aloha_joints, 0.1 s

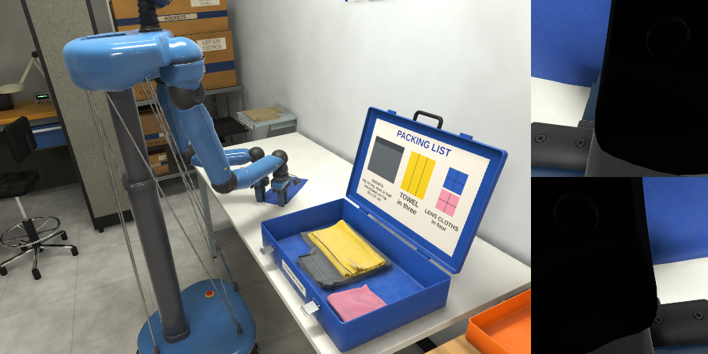R joints -26 10 82 0 -90 -105, 461 -29 13, 3 2 -100, 76 65 4, 21. L joints -28 -2 97 -2 -94 -22, 388 58 13, 3 2 -100, -76 -65 -4, 22. Torso joints 746. Base. Camera -114 -1379 850, 31 85 -43, 92 -38 -7
[-0.493, -0.035, 1.688, -0.035, -1.639, -0.376, 0.23, -0.450, 0.172, 1.440, 0.006, -1.576, -1.825, 0.22, 0.746, 0.000, 0.000, 0.000]

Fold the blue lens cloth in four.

[-0.480, -0.031, 1.672, -0.025, -1.633, -0.388, 0.21, -0.451, 0.186, 1.411, 0.007, -1.572, -1.824, 0.20, 0.746, 0.000, 0.000, 0.000]
